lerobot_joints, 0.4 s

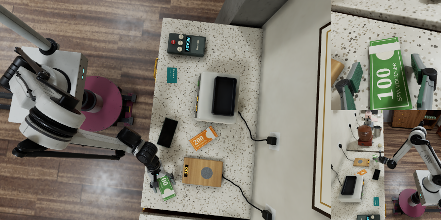R joints 27 49 161 142 -48 49, 637 -429 21, 40 -71 -59, -87 -49 0, 88. Torso joints 348. Base. Camera 592 -135 1039, 1 9 -100, 99 11 1
{"j1.pos": 26.6, "j2.pos": 48.7, "j3.pos": 161.4, "j4.pos": 142.4, "j5.pos": -47.9, "j6.pos": 49.3, "grip.pos": 70, "t1.pos": 348.5, "forward.pos": 0.0, "left.pos": 0.0, "turn_left.pos": 0.0}

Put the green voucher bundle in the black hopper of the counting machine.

{"j1.pos": 26.6, "j2.pos": 49.3, "j3.pos": 161.8, "j4.pos": 142.5, "j5.pos": -48.1, "j6.pos": 49.2, "grip.pos": 70, "t1.pos": 348.5, "forward.pos": -0.1, "left.pos": 0.0, "turn_left.pos": 0.0}
